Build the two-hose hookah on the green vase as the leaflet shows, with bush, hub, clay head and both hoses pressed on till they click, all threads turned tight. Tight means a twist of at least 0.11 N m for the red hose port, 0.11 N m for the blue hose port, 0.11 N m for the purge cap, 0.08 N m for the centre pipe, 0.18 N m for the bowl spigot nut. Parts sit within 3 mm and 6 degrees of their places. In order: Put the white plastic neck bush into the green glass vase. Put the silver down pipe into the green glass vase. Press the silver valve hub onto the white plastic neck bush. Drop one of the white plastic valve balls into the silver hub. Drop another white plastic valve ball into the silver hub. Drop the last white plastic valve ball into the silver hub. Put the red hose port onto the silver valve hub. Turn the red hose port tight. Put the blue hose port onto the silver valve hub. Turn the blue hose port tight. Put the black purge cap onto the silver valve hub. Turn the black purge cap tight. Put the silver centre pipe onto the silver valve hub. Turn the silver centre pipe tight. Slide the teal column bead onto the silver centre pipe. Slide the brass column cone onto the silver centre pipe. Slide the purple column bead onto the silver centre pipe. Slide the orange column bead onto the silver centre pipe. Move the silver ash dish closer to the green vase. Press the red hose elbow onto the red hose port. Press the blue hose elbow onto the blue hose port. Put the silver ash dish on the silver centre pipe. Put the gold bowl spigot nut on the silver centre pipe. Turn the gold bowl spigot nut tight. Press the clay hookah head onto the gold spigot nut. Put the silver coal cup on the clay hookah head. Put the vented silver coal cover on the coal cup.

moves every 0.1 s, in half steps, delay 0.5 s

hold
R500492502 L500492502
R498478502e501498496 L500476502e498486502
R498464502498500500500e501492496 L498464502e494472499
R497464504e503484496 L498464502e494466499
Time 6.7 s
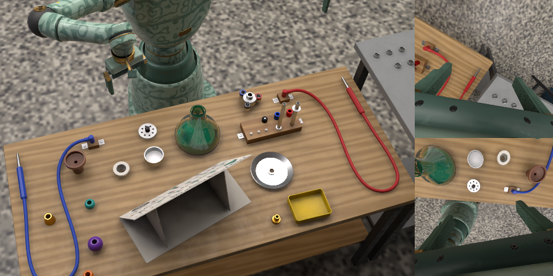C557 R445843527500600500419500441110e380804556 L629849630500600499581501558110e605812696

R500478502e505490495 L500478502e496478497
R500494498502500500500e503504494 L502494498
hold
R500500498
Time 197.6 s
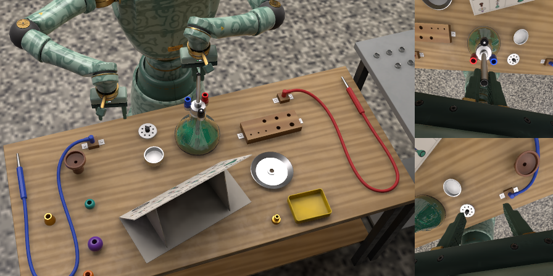C557 R432867511501600500400501490068e368807546 L500840531500600500401500487013e558806570

hold
hold
hold
L498500498500498502510
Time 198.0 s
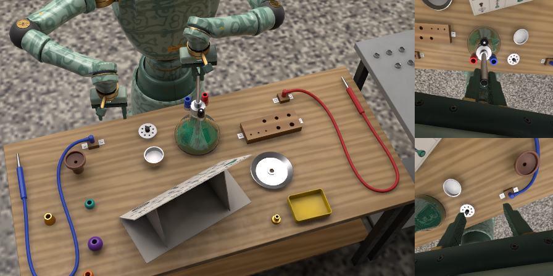C557 R432867511501600500400501490068e368807546 L500840532500600500401500487013e558806570

L498500498500498502509
L498502500500500500500
L500500502
L500498502500496500500
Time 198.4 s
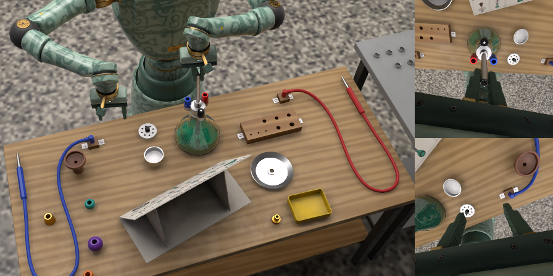C557 R432867511501600500400501490068e368807546 L500840532500600500401500487013e558806570

L500498500498468500500e502494502
L500500500498434500500
L500498502500410500500
L500498502500396500500
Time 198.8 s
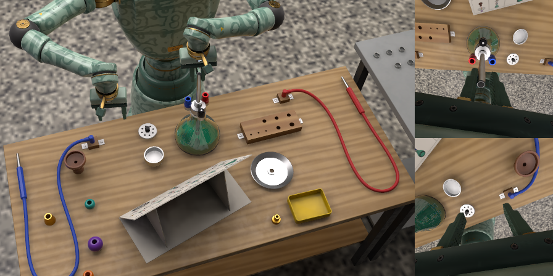C557 R432867511501600500400501490068e368807546 L500840531499600500401499487022e558806570

L500498502498390502500
L502498502498388502500e505464511
L502498502498388500500
L500498502500388500500
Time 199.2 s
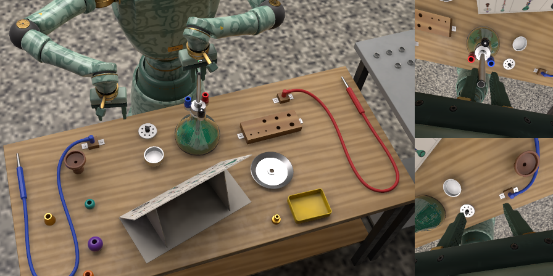C557 R432867511501600500400501490068e368807546 L500840531500600500411499454022e558802571

L500498502500390500500
L500498500498390500500
L500498500498400500500
L500498502500416502500
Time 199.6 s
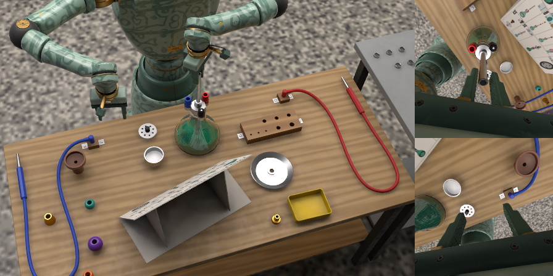C557 R432867511501600500400501490068e368807546 L500840531500600499476499403022e559792574

L500498502500450502500
L500498502500482500492
hold
L500500502500502500494
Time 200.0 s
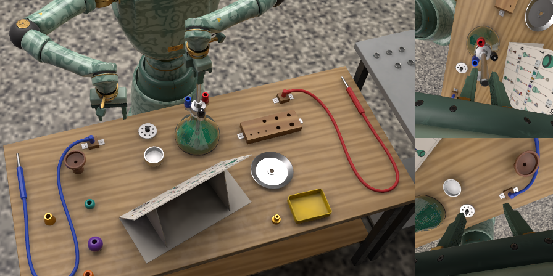C557 R432867511501600500400501490068e368807546 L500840531501600499557499418022e556782577

hold
L498498502500506500494
L498500502500532500500
L498500502500566500500
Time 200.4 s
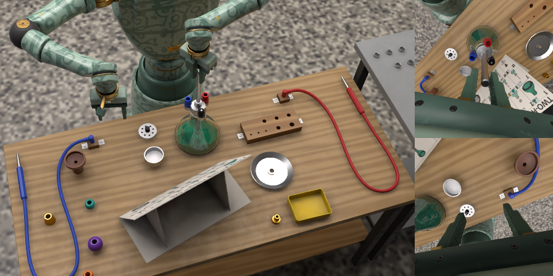C557 R432867511501600500400501490068e368807546 L500840531500600500580500440015e556780578

L498500502500590500500
L498500502500606500500
L498500500500612500500
L498500500500612500500
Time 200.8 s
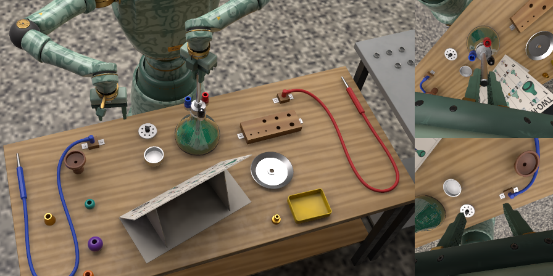C557 R432867511501600500400501490068e368807546 L500840531500600500576500436013e556781577

L498500500500614500500
L498500500500614502500
L498500500500612502500
L498500500500610502500
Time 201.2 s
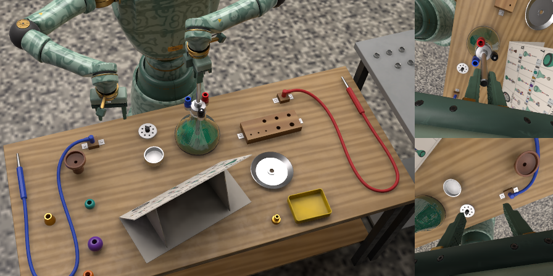C557 R432867511501600500400501490068e368807546 L500840531500600500516500401013e558790574

L498500498500602500500
L496500498500584500500
L498500500500552502500
L498500500
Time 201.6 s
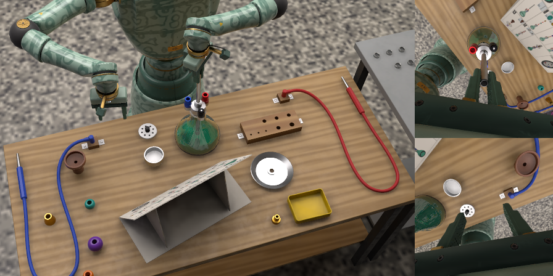C557 R432867511501600500400501490068e368807546 L500840532500600500435500424013e559800572

hold
hold
L496500498500500500510
L498500500500500500509
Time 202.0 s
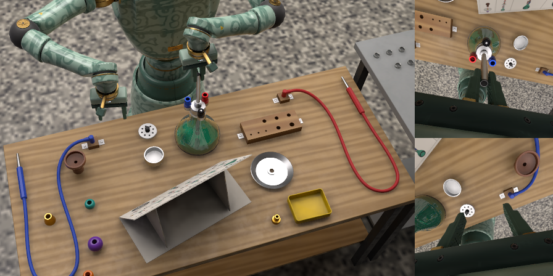C557 R432867511501600500400501490068e368807546 L500840531500600500401500483013e558806570

L498500500
hold
L500500502500496502500
L500500502500468500500
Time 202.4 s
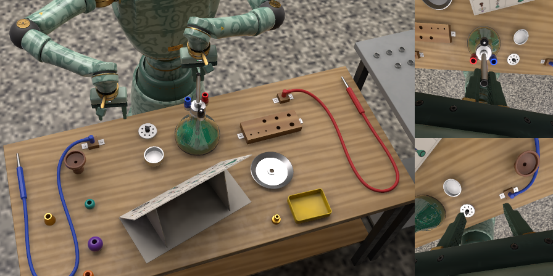C557 R432867511501600500400501490068e368807546 L500840531500600500401500487013e558806570

L500498500498436500500
L500498500498410500500e507472507
L500498502500396500500
L502498502500390500500
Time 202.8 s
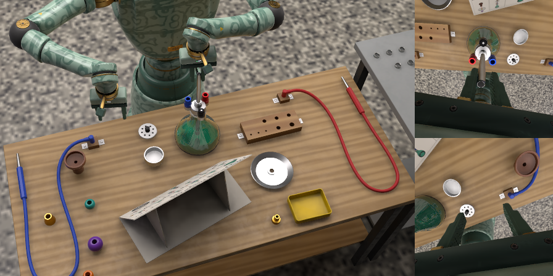C557 R432867511501600500400501490068e368807546 L500840531499600500401499486022e558807570

L502498502498388500500
L500498502498388500500
L500498502498388502500
L500498500498388502500
